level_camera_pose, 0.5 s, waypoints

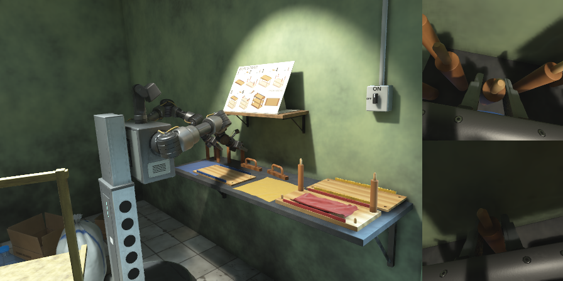R 195 469 2002, 69 53 49, 58 0 -81, 27. L 30 473 2097, 57 71 42, 58 1 -81, 31. Base. Camera 1368, -1 19 98, 100 6 0
R549617750569553549558500419027 L507618774557571542558501419031 B500500500

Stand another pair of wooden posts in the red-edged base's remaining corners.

R549616750569553549558500419000 L507616774557571542558501419000
